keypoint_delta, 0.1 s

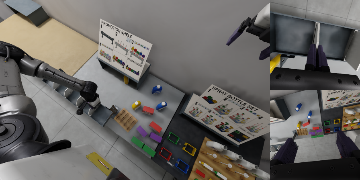R 366 280 261, 0 100 0, 83 0 -57, 94. L -275 707 164, -18 95 -27, -83 0 56, 3. Base. Head 34 69. Camera 1799, 0 93 36, 100 0 0

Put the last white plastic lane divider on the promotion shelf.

L500506499504500498496500503 B500500500
